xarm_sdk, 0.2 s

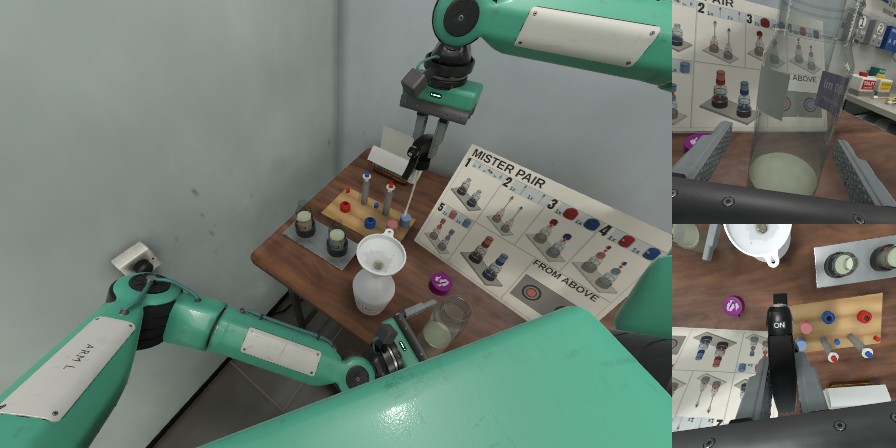R 500 -323 363, -1 0 -100, 79 62 0, 21. L 256 -299 106, 10 -100 -1, -100 -10 0, 95. Base. Head -18 49. Camera 128 -27 668, 62 -20 -76, -31 -95 0
right.set_servo_cartesian([499.6, -322.9, 362.8, -179.9, -0.4, 128.1])
right.set_gripper_position(163)
left.set_servo_cartesian([256.1, -299.5, 105.6, -162.2, -89.2, -102.3])
left.set_gripper_position(734)
base.move(0.0, 0.0, 0.0)
head.move(-18.3, 49.4)

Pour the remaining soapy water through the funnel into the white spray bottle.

right.set_servo_cartesian([499.6, -323.2, 362.8, -179.9, -0.4, 128.1])
right.set_gripper_position(0)
left.set_servo_cartesian([256.4, -299.1, 105.6, -131.9, -89.1, -132.6])
left.set_gripper_position(425)
base.move(-0.1, -0.1, 0.0)
